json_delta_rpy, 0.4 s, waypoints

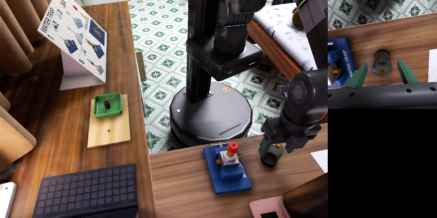R 592 -276 813, 0 0 -100, 36 93 0, 64. Camera 730 -655 1335, -61 26 -75, 45 89 -6

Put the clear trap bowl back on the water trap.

{"arm": {"position": {"x": -0.7, "y": -0.4, "z": -26.8}, "rotation": {"roll": 0.0, "pitch": -0.1, "yaw": 0.0}}}
